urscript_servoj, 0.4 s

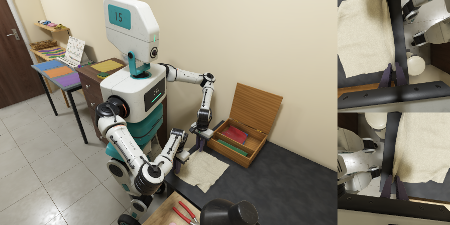R joints 72 28 -102 122 66 -81 25, 293 -76 22, -1 0 -100, 96 -29 -1, 14. L joints 72 39 -98 116 69 -80 -27, 360 135 22, 0 1 -100, -96 30 0, 14. Torso joints 380. Base. Camera 546 -701 883, -35 74 -58, 90 43 0
servoj([1.2582, 0.4929, -1.7883, 2.1327, 1.1510, -1.4208, 0.4279]) # right
rq_move(228) # right
servoj([1.2553, 0.6747, -1.7073, 2.0169, 1.1994, -1.3899, -0.4759]) # left
rq_move(227) # left
set_torso([0.380])
set_base([0.000, 0.000, 0.0000])

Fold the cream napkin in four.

servoj([1.2470, 0.4794, -1.7935, 2.1637, 1.1332, -1.4351, 0.4731]) # right
rq_move(200) # right
servoj([1.2486, 0.7017, -1.7138, 2.0676, 1.1819, -1.3938, -0.4505]) # left
rq_move(192) # left
set_base([0.000, 0.000, 0.0004])
